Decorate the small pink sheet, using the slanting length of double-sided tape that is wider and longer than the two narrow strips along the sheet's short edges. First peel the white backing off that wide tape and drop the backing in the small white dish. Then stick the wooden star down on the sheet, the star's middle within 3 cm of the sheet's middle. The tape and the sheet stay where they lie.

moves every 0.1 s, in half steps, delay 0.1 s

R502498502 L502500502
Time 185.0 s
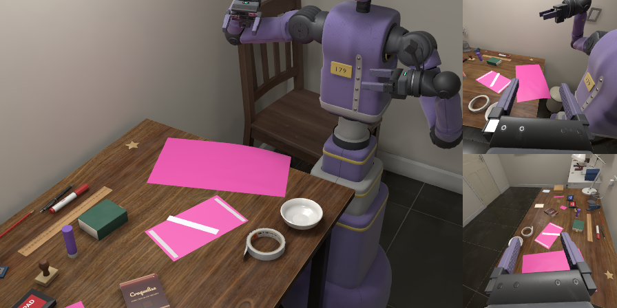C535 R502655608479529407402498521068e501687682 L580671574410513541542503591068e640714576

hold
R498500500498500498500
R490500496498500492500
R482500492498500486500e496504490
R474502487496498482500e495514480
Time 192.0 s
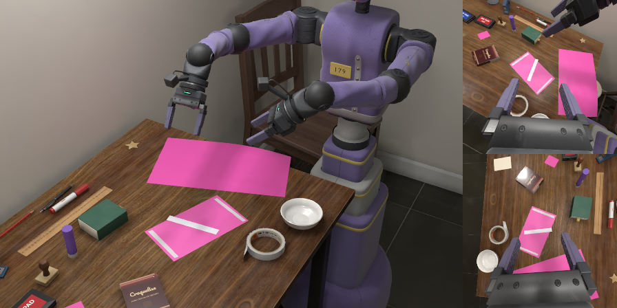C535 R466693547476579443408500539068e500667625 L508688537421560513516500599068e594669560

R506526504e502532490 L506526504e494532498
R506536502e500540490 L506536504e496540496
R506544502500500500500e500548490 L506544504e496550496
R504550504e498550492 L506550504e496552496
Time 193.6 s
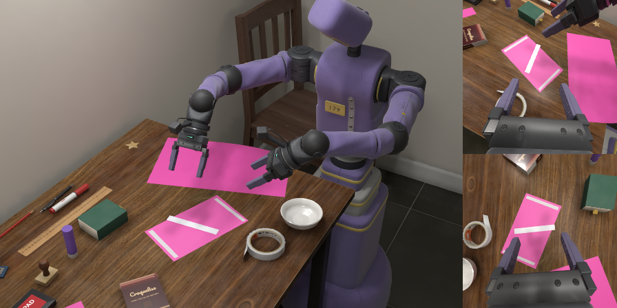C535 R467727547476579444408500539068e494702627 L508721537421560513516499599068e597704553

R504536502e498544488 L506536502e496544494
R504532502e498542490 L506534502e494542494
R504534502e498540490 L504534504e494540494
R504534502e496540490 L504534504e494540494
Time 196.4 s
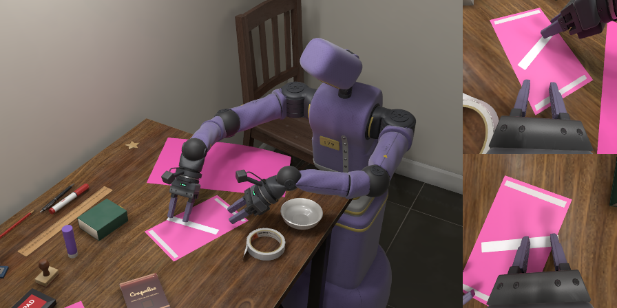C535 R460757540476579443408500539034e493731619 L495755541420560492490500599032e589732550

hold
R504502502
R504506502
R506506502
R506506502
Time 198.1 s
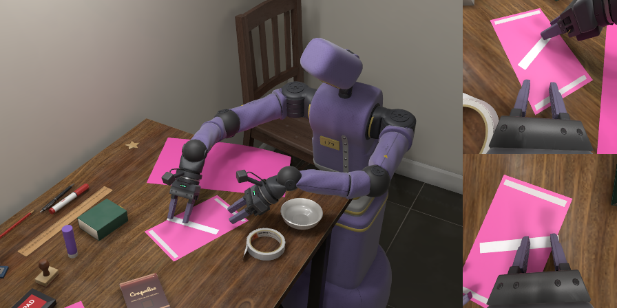C535 R460758540475578442408500539034e493731619 L495755541420559492490500600032e589732550

R516482498502498500492 L504500502
R538478491500494500494 L504504504
R559484482500492500500 L504510504
R571492474500490500500 L504512504
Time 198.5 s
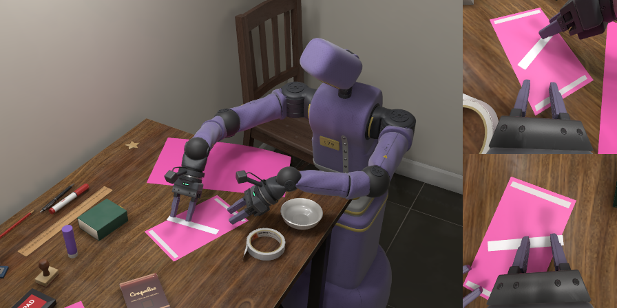C535 R466755538477578442407500537026e494730618 L495756541420559492490500600032e589733550

R577500472500488500500 L504510502
R563508480500490500500 L504508502
R542512487500494500500
R522514495
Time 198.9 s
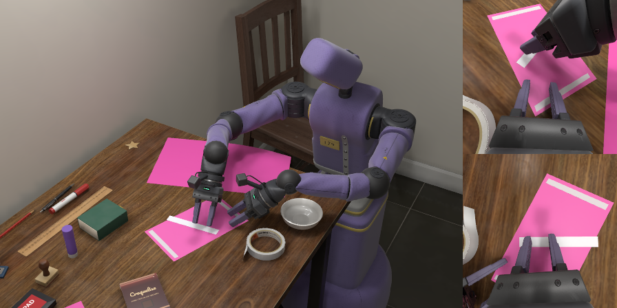C535 R479756532481578441405499530028e495731615 L495758541420559492490500600032e589734551

R508514500
R502508502
R502504502
hold
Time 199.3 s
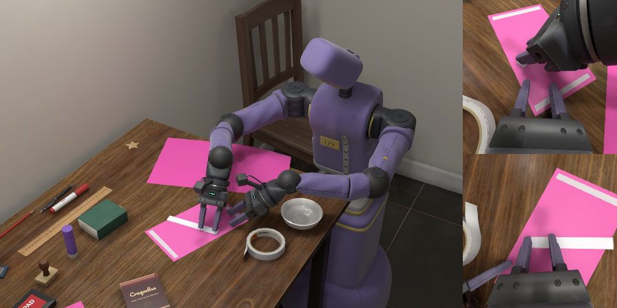C535 R481758531482578441404500529028e496732614 L495758541420559492490500600032e589734551

hold
R500504504 L504506502
R498504504502500500495
hold
R496504504502500500490 L504508502
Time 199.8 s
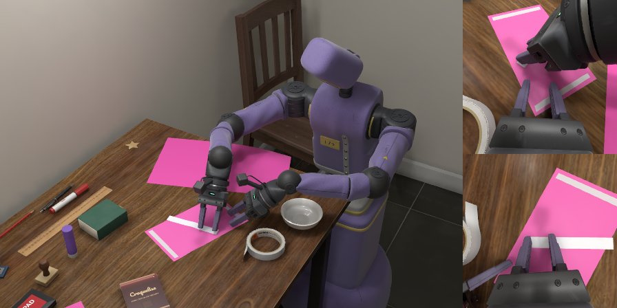C535 R480758531482578441404500529024e496732614 L495758541419559492490500600032e589734551

R496504504500500500497
R496504504500500502497
R494504504502500502491
R496504504502500500497
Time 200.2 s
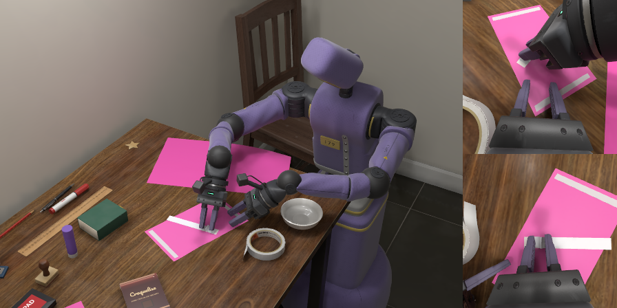C535 R479758532482578441404499529009e495732615 L495758541419558492490500600032e589734551

R498504504500500500505
R496504504
R494504504
R496504504502502500493
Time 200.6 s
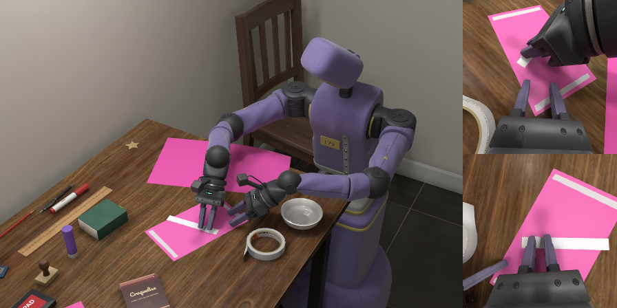C535 R479758532482578440404500529014e495732615 L495758541419558492490500600032e589734551

R496504504502502500493
R494504504
R494504504
R496504504500500500497
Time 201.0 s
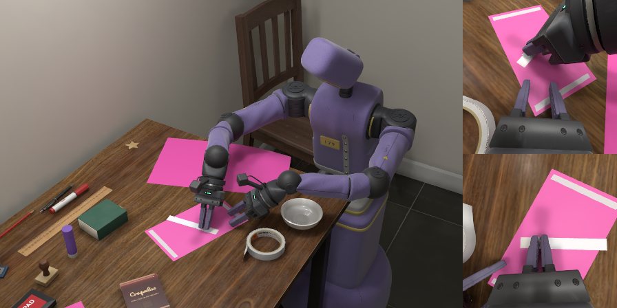C535 R478758532482578441404500529004e495732615 L495758541419558492490500600032e589734551

hold
hold
hold
hold
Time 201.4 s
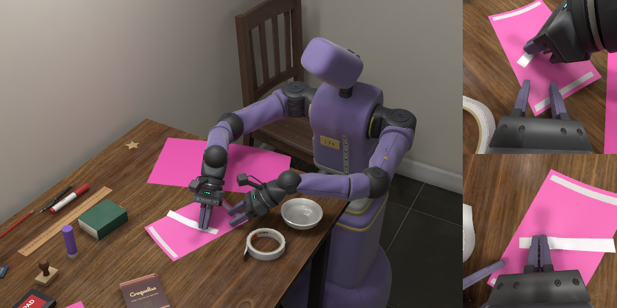C535 R478758532482578440404500529001e495732615 L495758541419558492490500600032e589734551

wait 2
R500502504
R498498506
R494494508
R490488510
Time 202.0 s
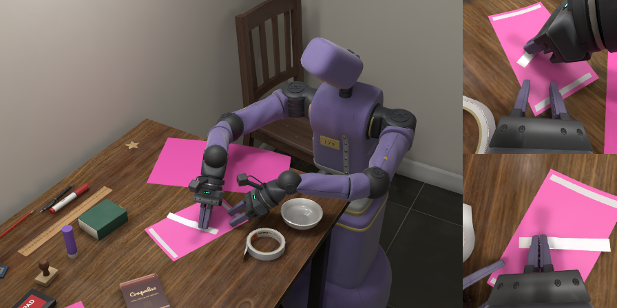C535 R477758533482578441404500529001e495732615 L495758541419558492490500600032e589734551

R482486512
R474488513500502500500
R467492519500504500500
R463494523500508500500
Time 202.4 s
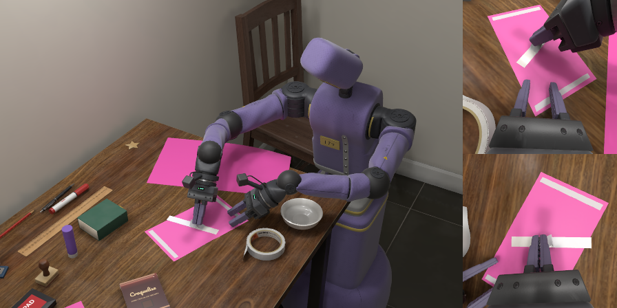C535 R472756535482578441405500530001e494731617 L495758541419558492490500600032e589734551

R457494527498514502500
R455492531496516502500
R451492535494518502500
R447492537494522504500
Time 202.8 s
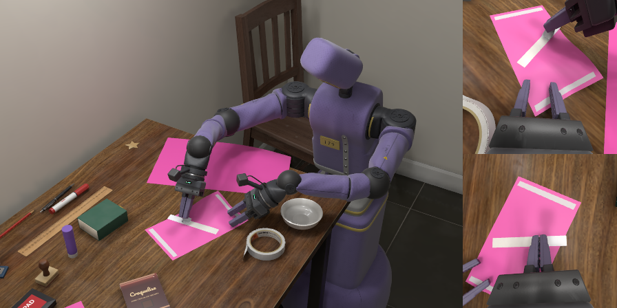C535 R462755541475577441408501539001e491731622 L495758541419558492490500600032e589734551

R445492539494522506500
R445492541492522506500
R443492541492522504500
R443492539492524506500
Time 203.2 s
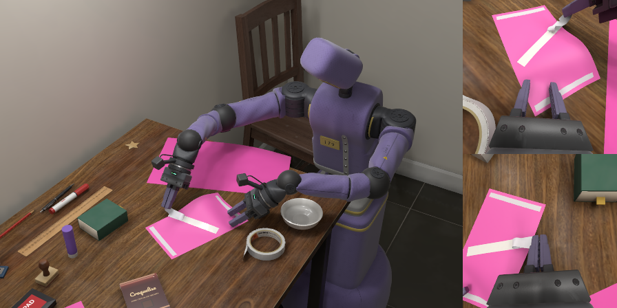C535 R449753550463573442416500554001e489731628 L495758541419558492490500600032e589734550

R443490539494524506500
R443488541494522506500
R445484539494522506500
R445480539494522508500
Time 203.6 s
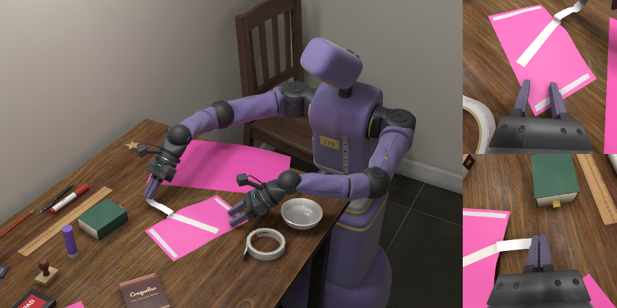C535 R436751558451568446426500567001e488730631 L495758541419558492490500600032e589734550

R449476537494522508500
R455474535494520506500
R467480525496514504500
R480488517498510504500
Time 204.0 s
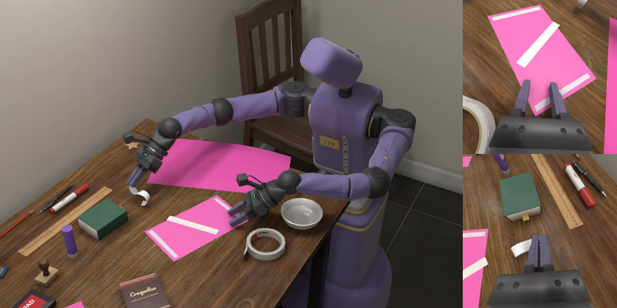C535 R424746566440564451437501578001e488728632 L495758541419559492490500600032e589734550

R492492510
hold
hold
hold
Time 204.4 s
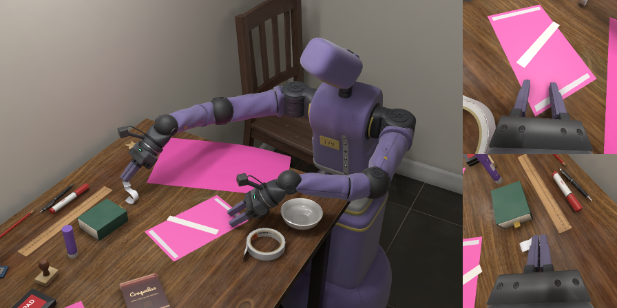C535 R422745568438563453440500580001e488728631 L495758541419558492490500600032e589734550

hold
R506498500
R506498498
hold
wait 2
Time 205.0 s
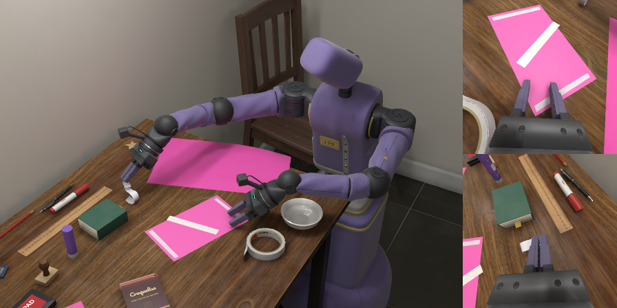C535 R422745567438563453440500580001e488728631 L495758541419558492490500600032e589734550

R508488504 L504498504
R512476506 L508486504
R516458508 L522462505
R522442513 L542440507
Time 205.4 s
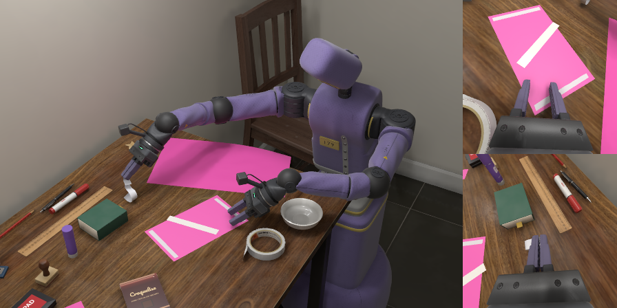C535 R423741568438563453440500580001e488726632 L496754541420559492490500600032e591732549

R530438511 L562432508
R540444505502496500500 L576430506500498500500
R562460496502492498500 L588440500502494498500
R582474488504490496500 L596456493502490496536
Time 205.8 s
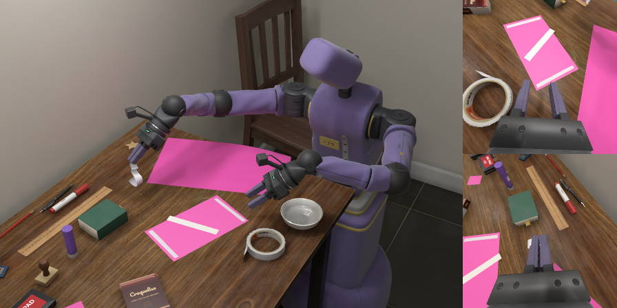C535 R432729568440563452437500578001e487723635 L512740541420560490488500599032e605726545

R594484482504488496500 L602468487502486494500
R603488479504486496500 L607474481502484494500
R605492477506484496500 L611478479502484494500
R607494477506484496500 L611478479502482494500e584490514
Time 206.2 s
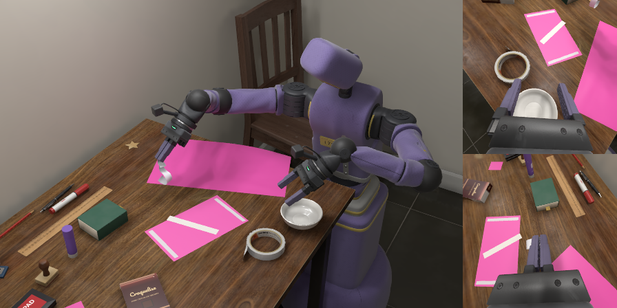C535 R453726563446566448430498571001e487722636 L535734537424562482476500597068e624723545

R607496477504484494500 L609478479502482494500e585486522
R607498477504484494500 L609478479502484494500
R607498477506486494500e511486462 L611478479504484494500
R607500475506486496500 L609478479504482494500
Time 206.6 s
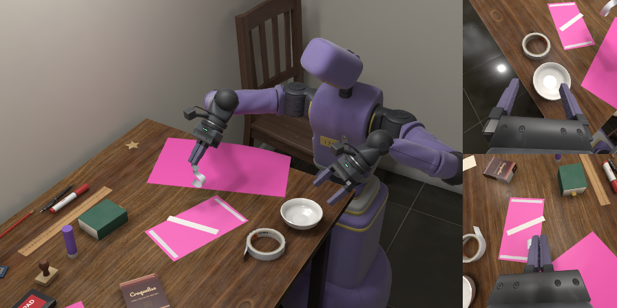C535 R476725558454570445422498563001e489721631 L558729532429565473464499593068e643721551

R607502477504484496500 L605480481502482494500
R605502477504484494500 L596482483502484494500
R605502477506484494500 L572484488502488496500
R605506479506484496500 L546490491500492496500
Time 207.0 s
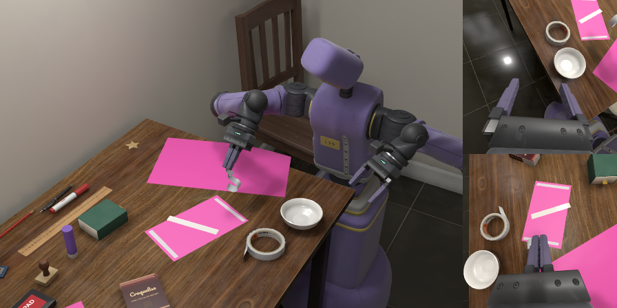C535 R499726552462573443416498554001e492718621 L578726528435568466453499589068e655722559

R605508479504484496500 L524494497
R605508479504484494500e535480451
R605508479506484494500e539476453
R603510481506484494500e543486451
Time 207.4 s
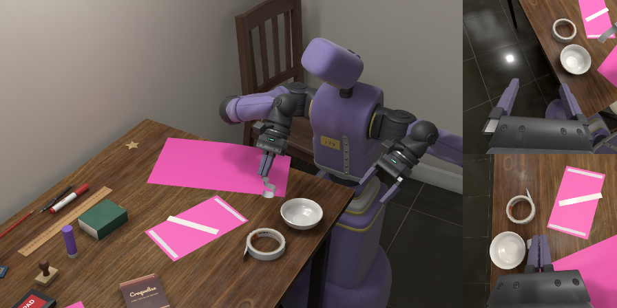C535 R521727546470576442410499544001e500714610 L581725527436569465452500588068e657721560

R590518482504486496500
R572528486502488496500
R546542493
R522550499500496498500
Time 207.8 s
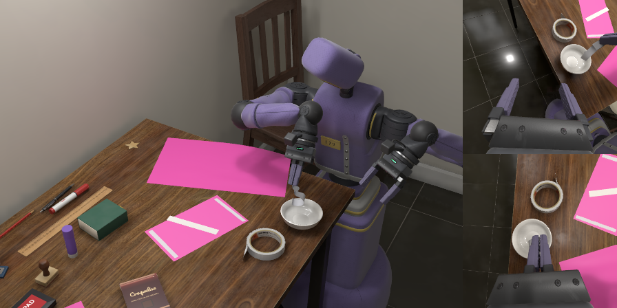C535 R537734543477578442407499537001e507716602 L581725527436569465452500588068e656721560

R508542500
R502528502
R500512504
hold
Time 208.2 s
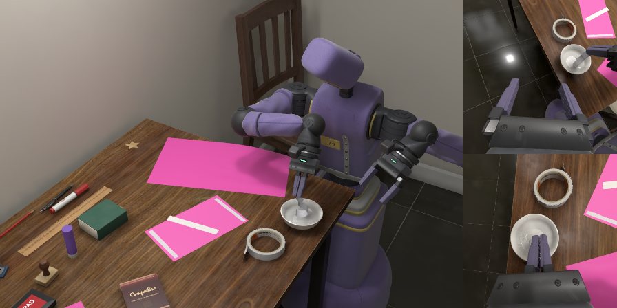C535 R538741543477578442407500536001e506719602 L581725527436569465452500588068e656721560

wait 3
R496500502
R494500504 L500498504
R496498504
hold
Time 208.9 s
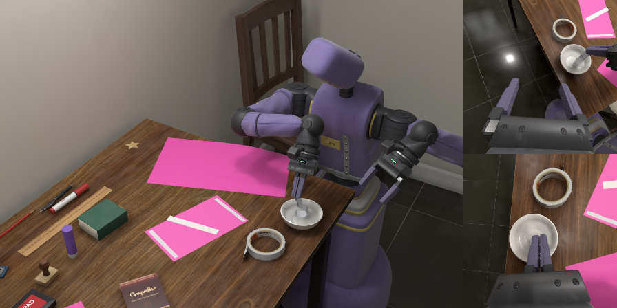C535 R537741543477578442407500536001e506720603 L581725527436569465452500588068e657721560

hold
hold
R502516498
R502532494
R502528498
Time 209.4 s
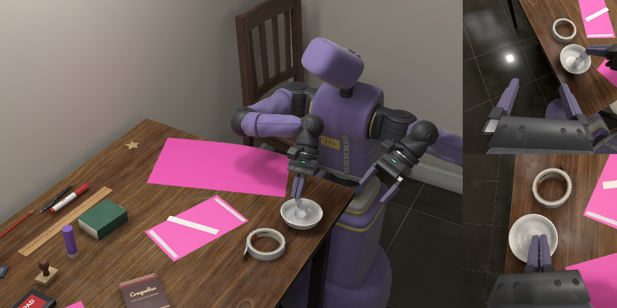C535 R538743542477578442407500536001e506722602 L581725527436569465452500588068e657721560

R500518502500500500537
R500508504
hold
hold
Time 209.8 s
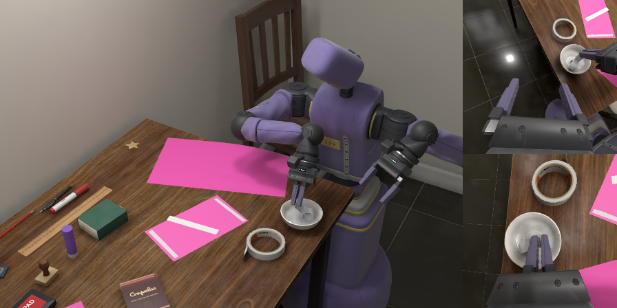C535 R538747541477578442407500536019e506723602 L581725527436569465452500588068e657721560

R500498502
hold
hold
hold
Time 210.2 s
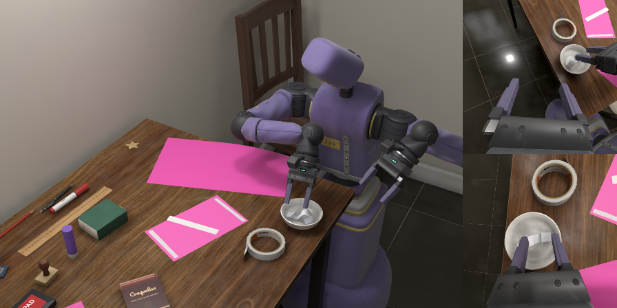C535 R538747541477578442407500536038e506723602 L581725527436569465452500588068e657721560

hold
hold
R500486502
R500470504
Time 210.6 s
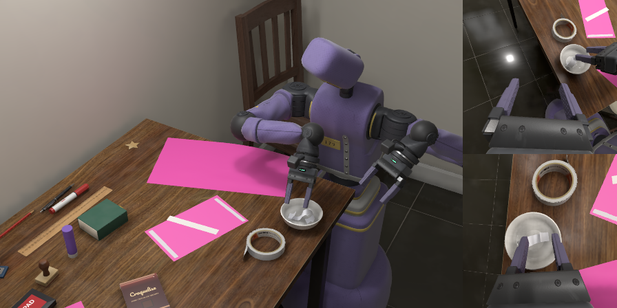C535 R538746541477578442407500536038e506722602 L581725527436569465452500588068e657721560

R496450506
R490436510500502500500
R471444523500508498500
R449460537500516498500e473470531
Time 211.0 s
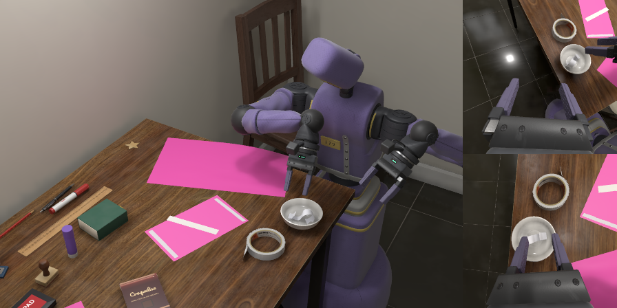C535 R535734544476579443408500539038e505716604 L581725527436569465452500588068e657721560

R429478550500522500500e463476547
R414490562502526500500e452484565
R408496568502528498500e454486573
R408500568502530498500
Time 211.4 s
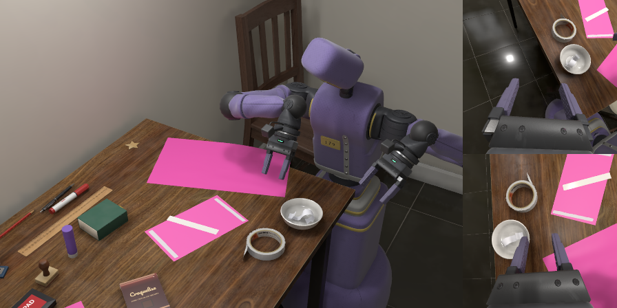C535 R518731556467579448416501555038e496712618 L581725527436569465452500588068e657722560

R410500568502530498500
R408502568502528498500
R408502568502528498500
R408504568502530498500
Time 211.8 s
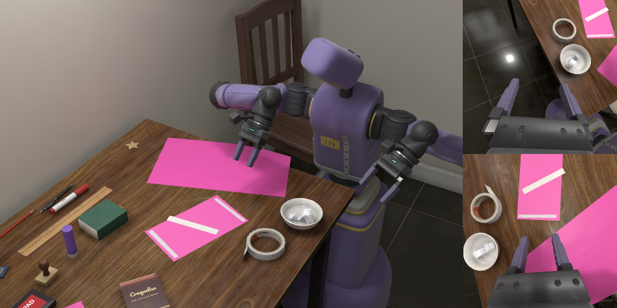C535 R498731571459580457430502571038e489715634 L581725527436569465452500588068e657722560

R410506568502530500500
R410506570502530500500
R408506570502528498500 L500498502
R410506568502528498500
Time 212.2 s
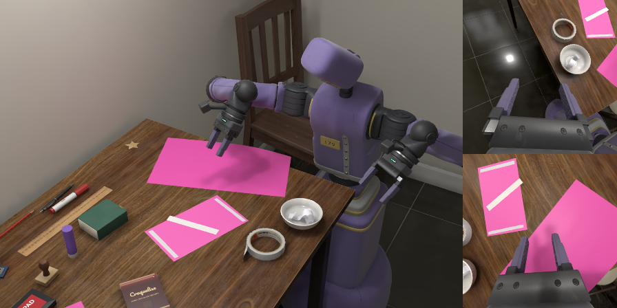C535 R479733585452581467446503584038e487719650 L581725527436569465452500588068e657722560

R410508568502530500500
R410508568502530500500
R412510568502528500500
R412510570502528500500
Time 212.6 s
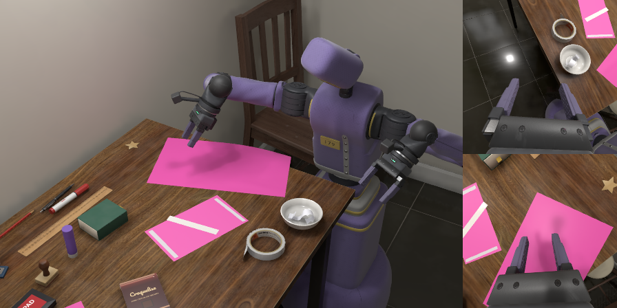C535 R459735600447582478465502594038e488722660 L581725527436569465452500588068e656722560

R412510570502530500500
R412512568502530500500
R412514568502528500500
R414514566502528500500
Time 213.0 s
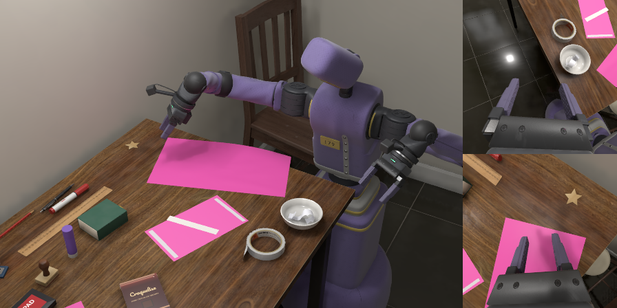C535 R440737615446583491486502599038e489723664 L581725527436569465452500588068e656722560

R416514566502528500500
R422518562502526500500
R439530548502520502500
R459540535502514502500
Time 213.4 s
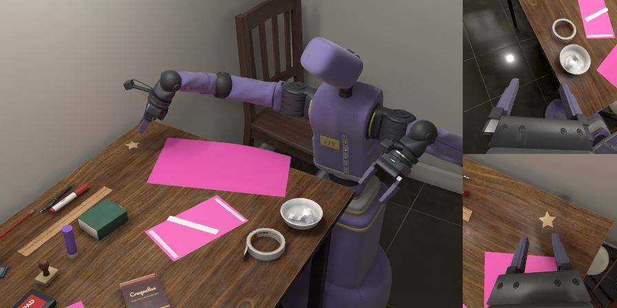C535 R424742628446584501504501600038e489723662 L581725527436569465452500588068e656722560

R479548519502508502500
R496552508
R502542502
R504526500
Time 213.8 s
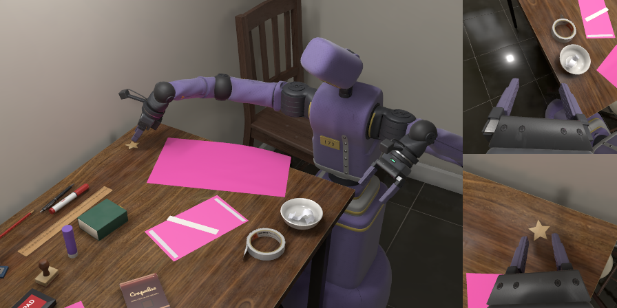C535 R421753630446584504508501600038e489726664 L581725527436569465452500588068e656722560

R504512500
hold
R502498502
hold
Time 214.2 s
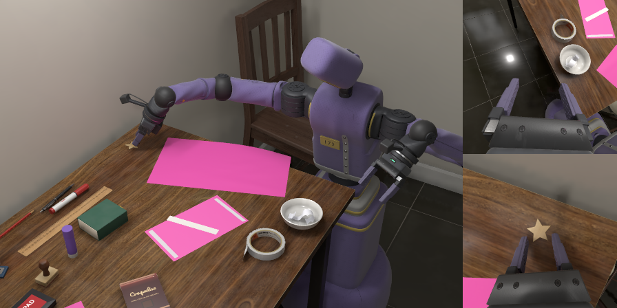C535 R421755630446584504508501600038e489726664 L581725527436569465452500588068e656722560

hold
R500502500
R498506498500500500497
R494508498500498500500
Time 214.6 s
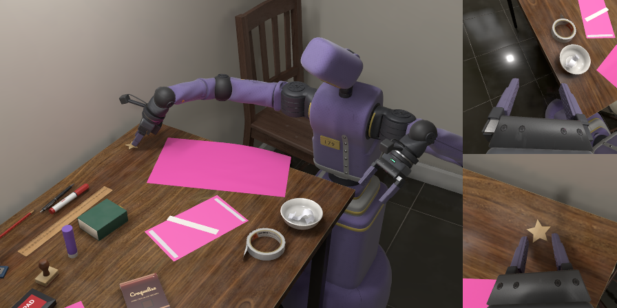C535 R420756630446584504508501600038e489726663 L581725527436569465452500588068e656722560

R494510500
R496512500
R500510500
R502506500
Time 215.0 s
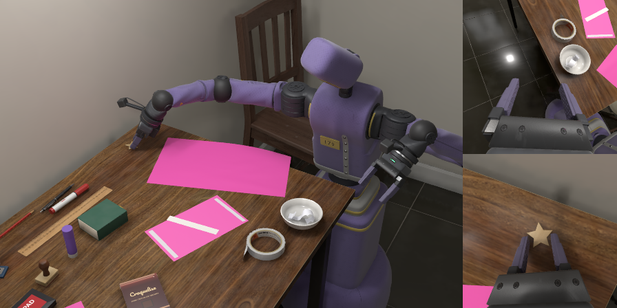C535 R419758630446584503507501600035e489727663 L581725527436569465452500588068e656722560

R504502500
hold
hold
R504502502500500500497
R504500502
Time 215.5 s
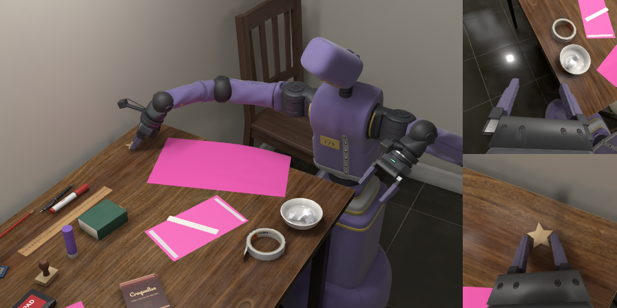C535 R419759630445583503506500600035e489727663 L581725527436569465452500588068e656722560

R502500500500500498496
R502500500
R502500502500500500497
hold
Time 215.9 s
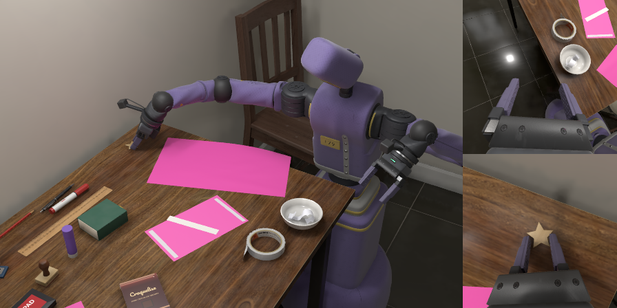C535 R419759629445584503506500600028e489727663 L581725527436569465452500588068e656722560

R502500502500500500497
hold
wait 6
R502496502
R504488500
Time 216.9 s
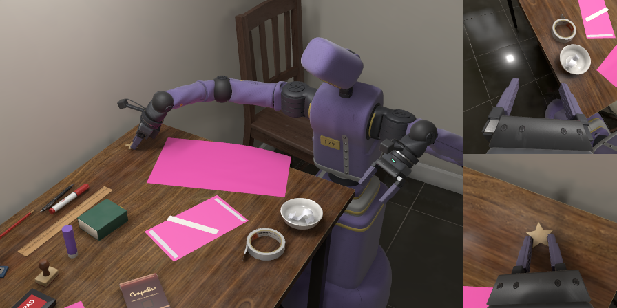C535 R419759630446584503506500600026e489727663 L581725527436569465452500588068e656722560

R506474494
R510462488
R519454476500498500500e494484484
R527452463500494500500
